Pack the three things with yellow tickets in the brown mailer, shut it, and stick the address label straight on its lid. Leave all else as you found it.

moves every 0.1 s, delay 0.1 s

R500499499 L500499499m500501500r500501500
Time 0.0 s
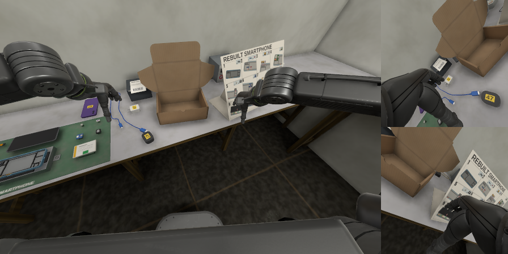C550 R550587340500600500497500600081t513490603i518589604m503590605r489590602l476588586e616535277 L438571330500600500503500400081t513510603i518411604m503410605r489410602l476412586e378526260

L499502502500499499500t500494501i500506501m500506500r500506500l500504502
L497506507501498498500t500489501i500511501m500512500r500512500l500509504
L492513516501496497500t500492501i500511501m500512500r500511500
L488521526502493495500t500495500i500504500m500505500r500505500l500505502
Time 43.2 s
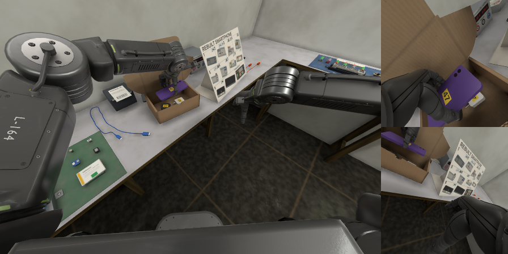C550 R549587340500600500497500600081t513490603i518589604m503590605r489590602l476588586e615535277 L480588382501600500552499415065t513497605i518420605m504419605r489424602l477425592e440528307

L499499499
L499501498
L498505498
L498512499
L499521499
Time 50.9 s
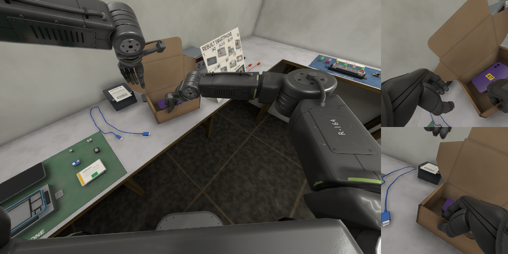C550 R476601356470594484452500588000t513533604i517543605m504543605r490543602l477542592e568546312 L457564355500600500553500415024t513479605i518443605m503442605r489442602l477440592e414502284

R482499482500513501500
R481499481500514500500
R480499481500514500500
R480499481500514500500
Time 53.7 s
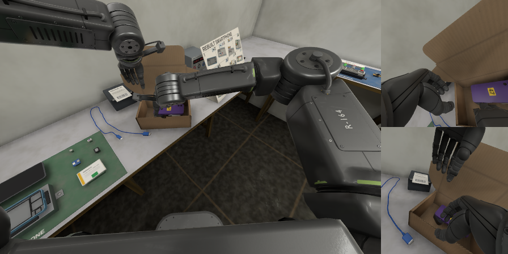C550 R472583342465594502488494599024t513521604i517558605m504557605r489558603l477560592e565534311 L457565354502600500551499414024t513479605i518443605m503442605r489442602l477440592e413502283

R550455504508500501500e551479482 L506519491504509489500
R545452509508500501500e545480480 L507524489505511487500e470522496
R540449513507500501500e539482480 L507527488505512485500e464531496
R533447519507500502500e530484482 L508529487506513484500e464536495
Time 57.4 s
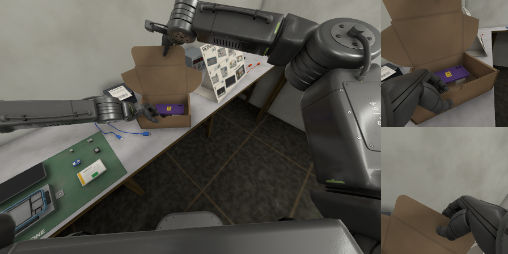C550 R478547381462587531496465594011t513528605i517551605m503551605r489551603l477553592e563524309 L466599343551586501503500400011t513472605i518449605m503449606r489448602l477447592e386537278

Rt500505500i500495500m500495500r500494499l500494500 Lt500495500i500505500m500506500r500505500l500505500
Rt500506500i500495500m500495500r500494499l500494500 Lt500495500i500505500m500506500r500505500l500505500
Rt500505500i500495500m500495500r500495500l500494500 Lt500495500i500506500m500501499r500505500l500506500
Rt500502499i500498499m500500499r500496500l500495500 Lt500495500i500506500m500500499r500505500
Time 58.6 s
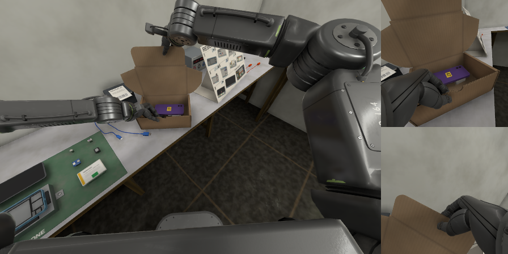C550 R478547379461585536496459591000t514534604i519545605m504544605r490543602l476544592e565525309 L466599343551586501503500400000t513467605i517457606m503456606r489456602l476457592e386537278

R502508479520500501500 Lr501503499l502502499
R502510479522500501500
R502513479521500502500
R501516481520500502500t499520490e507518504
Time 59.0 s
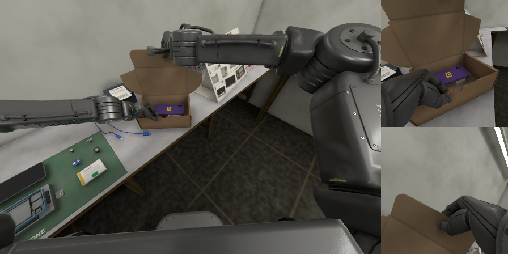C550 R479548373461574555496439579000t515535604i519546606m504544605r489543602l477544592e570527309 L466599344551586501503500400000t513466605i517456606m503456606r490456603l477456592e386537279

R501518483518500502500e504521505
R500520485515500502500t499514494i498489496m500496498r501496498l501498499e501520505
R500521487511500501500t499504499i499496499m500498499r500498499l501499500
R500522488508500501500t500498501i500499500m500499500r500499500l500499500
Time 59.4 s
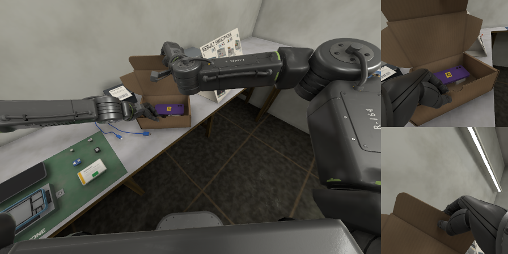C550 R479552368460561568497425566000t516536603i520548606m504546606r489544603l477546592e571533310 L466599344551586502503500400000t513466605i517456606m503456606r490456603l477456592e386537279

R500520490504501501500t499497501i500500499m500500499r500500499l500500499
R501518490501501501500t500498500i500502500m500502500r500502500l500502500 Lm500508495l501501500
R501517492499501501500t500499500i500503500m500503500r500503500l500502500
R501518494497500501500t499496499i500506500m500506500r500507500l500506500
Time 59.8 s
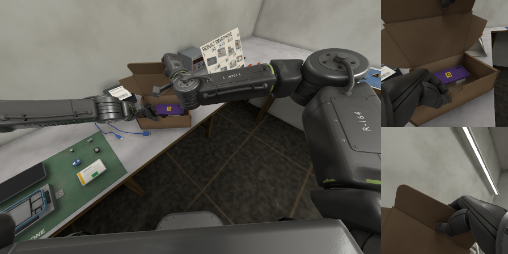C550 R479558364460559570497423564004t515531605i520549606m504547605r489546603l477548592e572536311 L466599344551586501503500400000t513467605i517457606m502456606r490456603l477456592e386537279

R500519498496500501500t498488499i499510499m500511500r500511500l500514499e498508502
R500522502495500501500t498485500i499513500m500513500r500514500l501518499
R499524505495500501500m500511500r500511500l501515499
R499524506495499501500i499505500m500506500r501506499l502512498 Lt503477489m502509496l500502499
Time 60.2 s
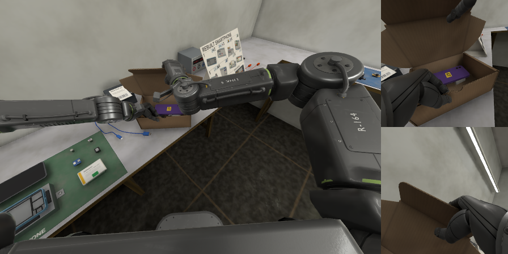C550 R479562364461562568497425566033t513518604i519564606m504564606r489564603l477565591e571538312 L466599344551586502503500400000t512466605i517456606m502456606r490456603l477456592e386537280

R499523506495499501500t499498500i498500499m499501499r501501498
R499522506495499501500m499496499r500496498
R499516505i499496499m499494499r500494499l499496501
R499515504496499501500i499493499m499491499l499494502 Lt502482493i500508497m502507497
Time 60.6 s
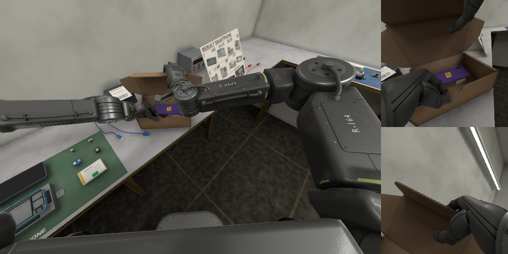C550 R479566365461563567497427568041t513516604i518569605m504571605r490571601l478571590e571541312 L466599344551586502503500400000t512466605i517456606m502456606r490456603l476456592e386537280

R499511502495499501500i499492499m499489499r500490500l499494502 Lt501494498i500503499m501502499r500501500l500501500
R499502496495499501500i499492500m500491499r499493500 Lt500501500i500499500m500499500r500499500l500499500
R500495487495499500500t500506499i500495500m501497499r500499500l500498500e502490498 L500498499t500501500r500498500
R501488481494499500500t501515497i500493500m501497499r500499500e502486497 L500496500t500501500i499498500m499498500r500498500l500498500
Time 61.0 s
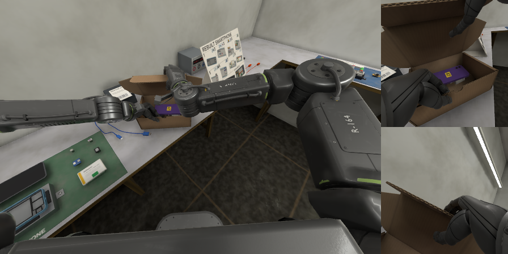C550 R479567363461566564497430571037t513516604i517566605m503566605r489565602l476567592e571540312 L466599344551586501503500400001t512469605i517455606m502455606r490455603l476456592e386537279

R502478476492500501500t502523494i500490498m501495498r500497500l501499500e505479495 L499489500t500502500i499498500m499498500r500497500l500497500
R504469473490500501500t501516496i500491499m500495499l501498500e508475493 L497481500
R512463476488500500500t501512496i500491498m500494499e515472489 L490471501t500506499i500493499m500492499r500496500l500493500e494490488
R521460484486499500500t501507499i500491499m500494500r500497500e524472485 L481464503t500510499i501489499m501489499r500493500l500490500e490491481
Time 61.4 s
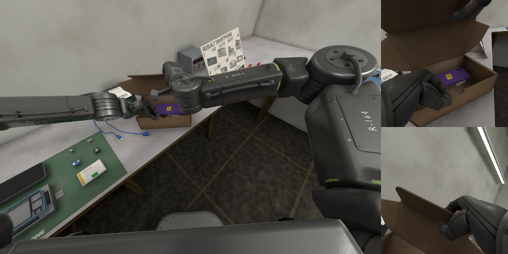C550 R480558355461572557497438578009t514537599i517557604m503560604r489562602l477565592e574532309 L465594344551586501503500400007t512472605i517452606m501451606r490452603l476452592e385534276

R533462500483499501500t500505499m500495500l500499500e534477481 L471456501500499500500t500508500i501490500m501492500l500492500e486490472
R542467515481499503500t500503500i500495499m500496500l500499500e540484478 L463450499t500504500m502495500r500492499l500493500
R549478530478499504500t500499501i500497499r500499500 L460448500l500495500
R550490539477499504500t498480506i500507502m500503502r500498500l500496500 L459449505500500501500
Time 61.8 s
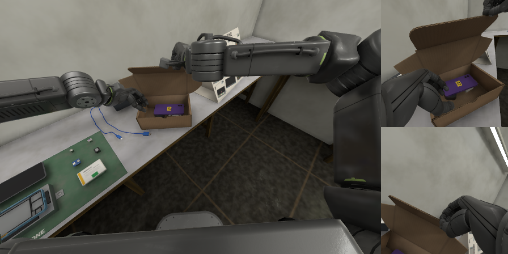C550 R493548358458582540498456590000t514541599i517551603m503554604r489560602l477564592e586525302 L453579345551586502505500400024t512479605i518442606m503443605r490443602l476442592e380532266

R548505546476499505500i500507502 L459454518r500499500
R540512541480499504500m500503501 L465465525
R525511526487499503500 L479480519
L491492509500499500500
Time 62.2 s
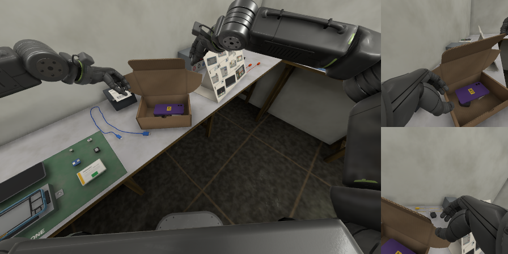C550 R506550370454587519498478598023t512522605i517557605m503558605r489558602l477560592e591528299 L442566352551586502504499400024t512479605i518442606m503442605r489442602l476440592e379530264

hold
hold
hold
hold
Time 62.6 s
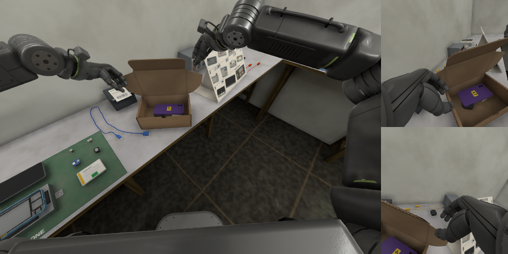C550 R507550371453587517498479598024t512521605i517557605m503558605r489558602l477560592e592529300 L441565352551586502505500400024t512479605i518442606m503442605r490442602l476440592e379530264

R505503504498500500500 L498497503
R509506510496500501500 L493495508501500501500
R517516521490500502500 L484491525
R523524531485500503500 L477489542
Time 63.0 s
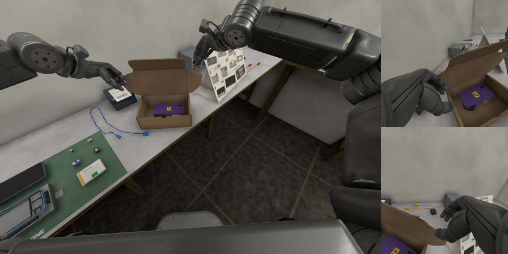C550 R509552374452587513498484599024t512521605i517557605m503558605r489558602l477560592e591530300 L439564356550586503505500400024t512479605i518442606m503442605r490442602l476440592e380530266

R523526531485500502500 L473488554
R518521524488499502500 L474491557500499500500
R511512513493500501500 L478493547e523500535
R506505504 L485495534e520499528
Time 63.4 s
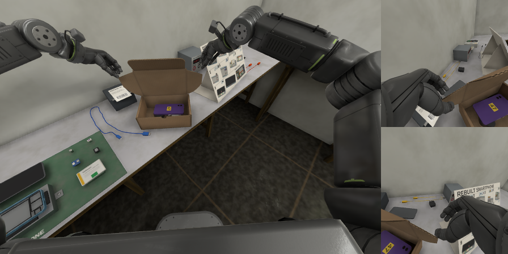C550 R516560382450587499497499600024t512521605i517557605m503558605r489558602l477560592e589535303 L430561373550586502505499400024t512479605i518442606m503442605r490442602l476440592e387530277

L491496518
R501500498500500500500 L496498508
L499499502
hold
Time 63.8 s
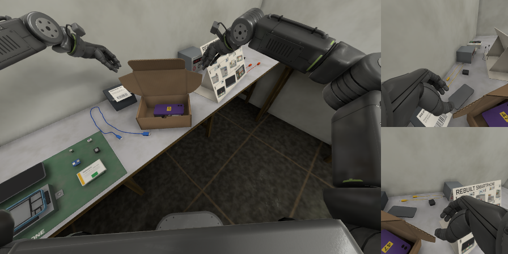C550 R516561382450587499498500600024t512521605i517557605m503558605r489558602l477560592e589535303 L428561379550586503506500400024t512479605i518442606m503442605r490442602l476440592e390530281

hold
hold
R498496494503500500500 L504498492
R494492488506500499500 L509496484
R488485478512500499500 L517495470
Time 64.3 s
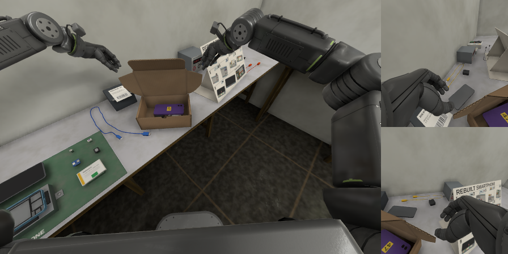C550 R516560382450587500498499600024t512521605i517557605m503558605r489558602l477560592e590535302 L428561378550586503506500400024t512479605i518442606m503442605r490442602l476440592e389529279

R483478469516501499500 L524494458
R480475461520501498500 L530498449
R478473457522500498500e510485489 L535505447e485496471
R475475456523500498500 L538516450
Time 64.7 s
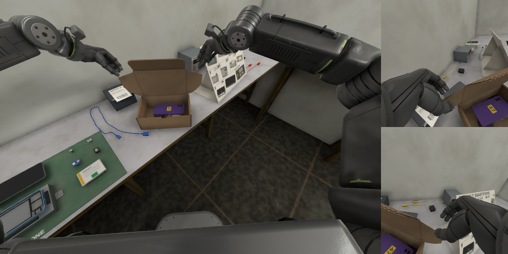C550 R510554373453586517499480598024t512521605i517557605m503558605r489558602l477560592e594531299 L436560365550587504507500400024t512479605i518442606m503442605r490442602l476440592e383528270

R473477457524500498500 L539528456
R468481461524500498500 L538539464
R462486467524500498500 L537547472500501498500
R456493475523500498500e467497517 L535553478500501497500
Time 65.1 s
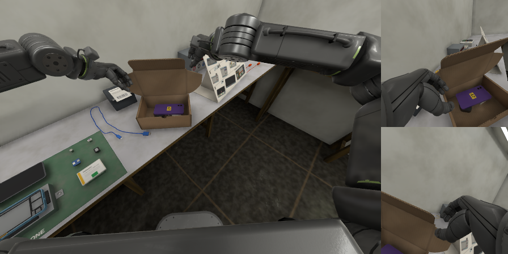C550 R500546360456580540498454589024t512521605i517557605m503558605r489558602l477560592e591528300 L448569351550587504507501400024t512479605i518442606m503442605r490442602l476440592e380529267

R453499483523500498500t500504500i500498500m500497500r500498500l500497500e459499520 L533554482500501496500t500497500i500504500m500503500r500502500l500503500
R456505492520500499500t501505499i500499500m500499500r500496500l500496500 L528549485500501496500t500496499i500503499m500501499r500504500l500504500e503521516
R463509499517500499500t501512497i500495499m500497499 L523542488t501489497i500506498m500503499
R475511506511500500500t500501500i500499500m500499500 L515533492t500499500i500501500m500501500
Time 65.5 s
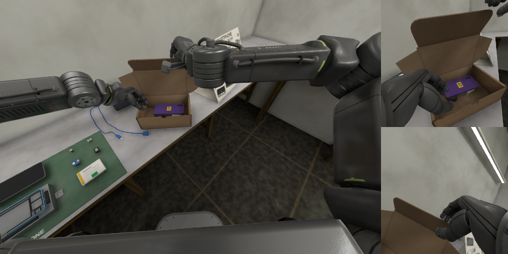C550 R485546356458569559496434575019t513525604i517556605m503556605r489556602l477557592e579528306 L458587345553585503506500400019t512476604i518445605m503444605r490444602l477443592e381535271

R486512511507500500500t500506498i500497499m500498499 L509526495t501494499i500504500m500502500
R494512514t500496501i500500501m500499500 L504521497t501488496i500507498m500504499
R498512514t500503500i500498500 L502518498t500503501i500499500m500501500
R500509511t501510497i500495498m500497499 L501514499t499507502i500496501
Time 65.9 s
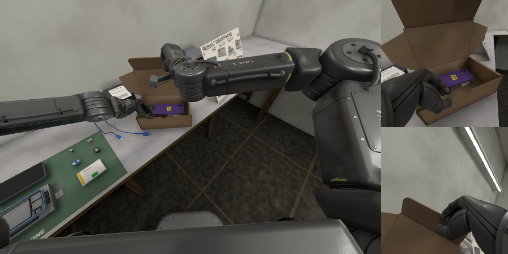C550 R480550360459564565496428569013t513529603i517554605m503554605r489554602l477556592e574532309 L461596343554584503505500400004t514466602i518452604m503447604r490446602l477444592e382540273

R500507508t500497501i501500500m500499501 L500510500t498510503m500499501
R501504505i500502501m500500501 L500505500t499504501
Lt500501500
Ll500501499
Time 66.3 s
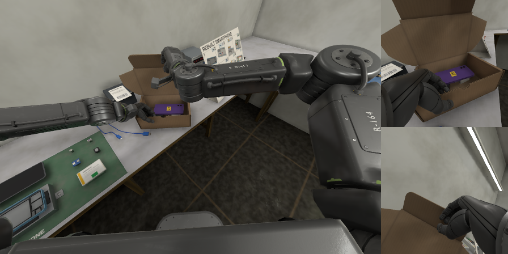C550 R480552363459564565496428569013t513527604i518553605m503553605r489554602l477556592e574534309 L461599343554584503505500400017t512476605i518446605m503446605r490446602l477444592e382541274

Rt500502500i500498500m500497500r500498500l500498500 Lt500496500i500502500m500503500r500502500l500504499
Rt500505500i500495500m500495500r500496500l500495500 Lt500495500i500505500m500505500r500504500l500506500
Rt500505500i500495500m500495500r500496500 Lm500505500r500505500l500504500
Rt500505500i500495500m500495500r500496500l500495500 Lt500495500i500505500m500505500r500505500l500504500
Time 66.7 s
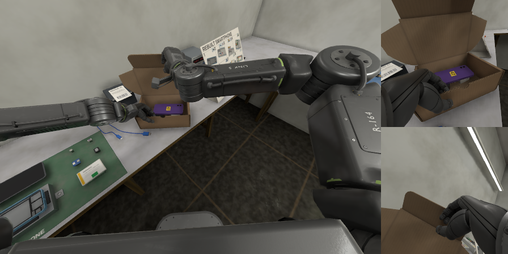C550 R480552363459564565496428569008t513529605i518550605m503550605r489552602l477553592e574534309 L461599343554584503505500400010t512472604i518449605m503450605r490448602l477448592e382541274

Rt500505500i500495500m500495500r500496500l500495500 Lt500496500i500505500m500505500r500505500l500505500
Rt500505500i500495500m500494500r500496500l500495500 Lt500496500i500505500m500505500r500505500
Rt500505500i500495500r500496500l500495500 Lt500496500i500505500m500505500r500505500l500505500
Rt500506498i500496499m500498499r500495500l500496500 Lt500496499i500502499m500501499r500506500l500505500
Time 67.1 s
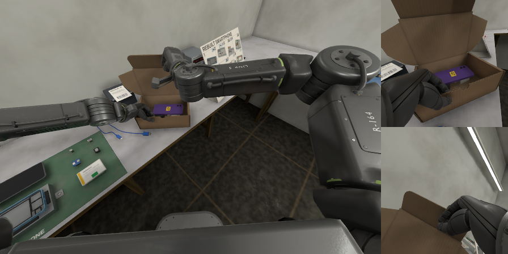C550 R480552363459564565496428569000t513534605i518545606m503543606r489547602l477547592e574534309 L461599343554584503505500400001t512468605i518455606m503455606r489455602l477454592e382541274

Rt501514495i499491497m500496498 Lt501487495i499505497m500502498
Rt501513495 Lt503479490i499509495m500504497r501503499
Rt501505499i500496499m500498500 Lt503477489i499509496r501504498
Rt501503500m500499500 Li500510496m501505497r501505498
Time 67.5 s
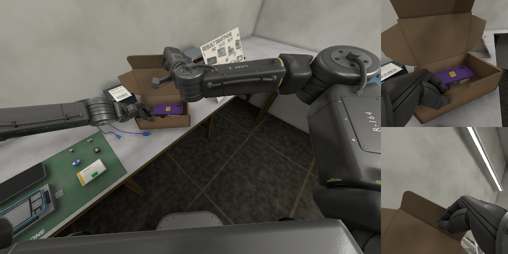C550 R480552363459564565496428569000t512538604i517544606m503542605r489543602l477544592e574534309 L461599343554584503505500400000t513467604i517457605m503456605r489457603l477457592e382541274

Rt501502500 Lm501505498r501504498
Rt500501499i500498499m500500499 Lr501505498
hold
Lt502478490r500504498
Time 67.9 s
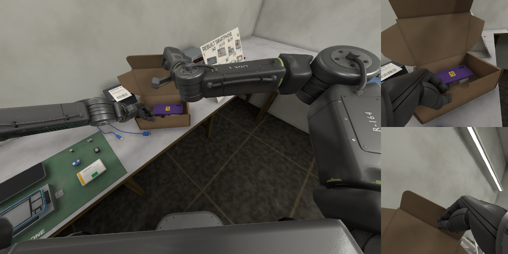C550 R480552363459564565496428569000t512535605i518543606m503542605r489542602l477544592e574534309 L461599343554584503505500400000t513467604i519457605m504456605r490457603l477457592e382541274

Rt501504499i500499500m500499500
Rt501506498i500499499
Rt501505498
Rt501505499
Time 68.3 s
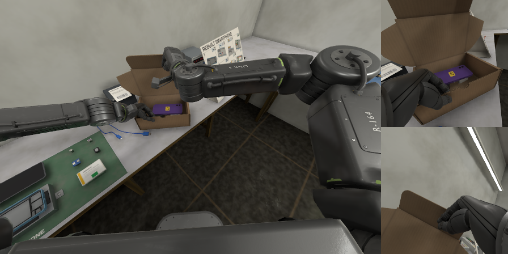C550 R480552363459564565496428569000t512536604i518543606m503542605r489542602l477544592e574534309 L461599343554584503505500400000t513467604i519457605m504456605r489457603l477457592e382541274

Rt500505498i499496499
Ri499496499
Lm500504498r501505498l501501499
Rt501505499
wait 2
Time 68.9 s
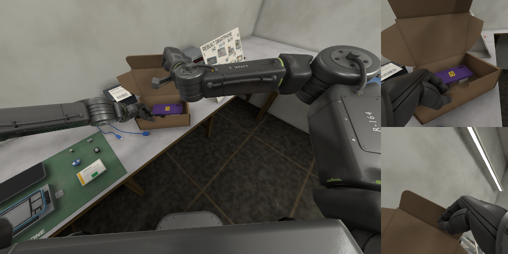C550 R480552363459564565496428569000t512536605i518543606m503542605r489542602l477544592e574534309 L461599343554584503505500400000t513467604i519457605m503456605r489457603l478457591e382541274

Rt501504498i500497499
Rt501503498
hold
Rt500505499
hold
Lt501478490r501506497l500499500
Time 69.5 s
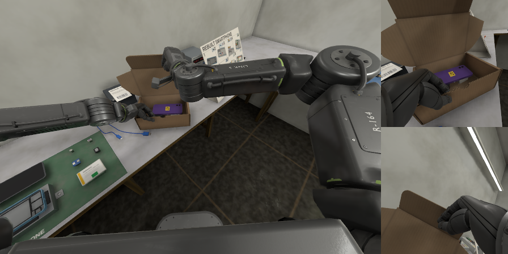C550 R480552363459564565496428569000t512537604i518543606m503542605r489542602l477544592e574534309 L461599343554584503505500400000t513467604i519457605m503456605r489457603l478457591e382541274

Rt501504499
Rt501503499
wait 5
R501500499501500500500
R501502500503500500500
R500505501506500501500 Lr502507497l499500500
R500507502509500501500
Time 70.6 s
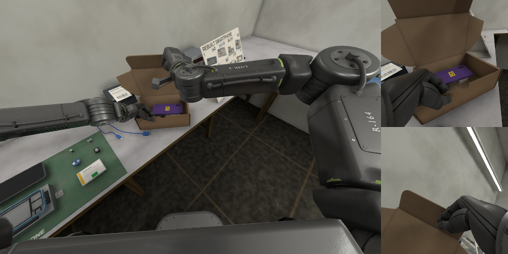C550 R480553364459563566496426568000t512536605i518543606m503542605r489542602l477544592e574535310 L461599343554584503505500400000t513467604i519457605m503456605r489458602l478456591e382541274

R500509502511500501500e497512503
R501510503512500501500
R500511504512500501500
R500511505512500501500
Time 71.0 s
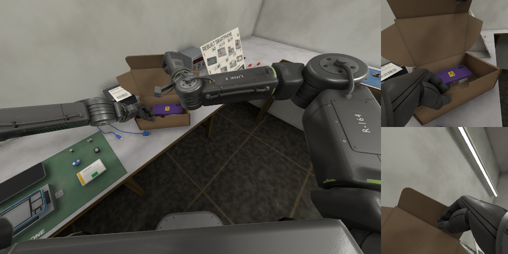C550 R480556365458554573496419558000t512536605i518543606m503542605r489542602l477544592e573540311 L461599343554584503505500400000t513467604i519457605m503457605r489458603l477457591e382541274

R500511506512500501500
R501511506512500501500
R501511504510500501500t500497499i500503500m500504500r500505501l499505501 Lm500503499r502507496
R501509502t500487500i501512501m500513500r500513501l498513501
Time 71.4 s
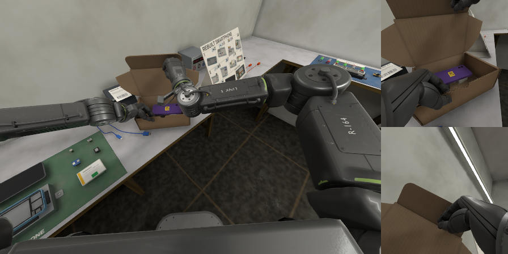C550 R479559368458543580497411546000t512536604i518544606m503542605r489543602l477544592e572546311 L461599343554584503505500400000t513467604i519457605m503457605r489458602l477457591e382541274

R501508499t500480500i500519500m500517501r500516500l500518500e496504501
R501506497498500500500i499516500m501512500e499500500 Lr501505497
R501506496495500500500i499509499m500510500r500509499l501508499
R501507497492500500500l501504499
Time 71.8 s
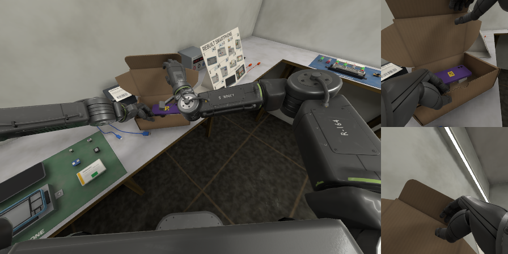C550 R479561368458541581497410544029t512518604i518561606m503558606r489559602l476562592e571546312 L461599343554584503505500400000t513467604i519457605m503457605r491458602l477457591e382541273

R501508498490500499500
R501509499489500499500
R501508500487500499500
R501508500486500499500e499494500
